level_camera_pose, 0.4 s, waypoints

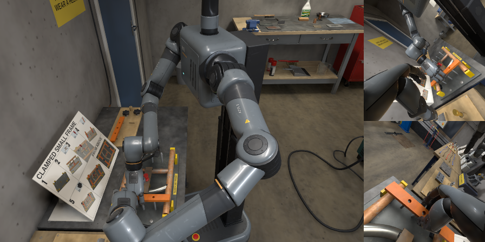R -191 817 599, -3 99 15, 1 15 -99, 22, tips 17 28 123, 25 67 124, 6 67 125, -14 66 121. L -194 665 426, -29 94 18, 9 21 -97, 80, tips 17 1 124, 28 -95 125, 6 -95 125, -17 -95 121. Base. Camera 912, -2 60 80, 100 3 0
R452704400497599515501515401022t500500500i500500500m500500500r500500500 L451666357471594518509521403080t500500500i500500500m500500500r500500500 B500500500

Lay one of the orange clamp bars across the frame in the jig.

R452707400497599514501515401008t503536484i498477492m500484493r500493498 Lt500500499
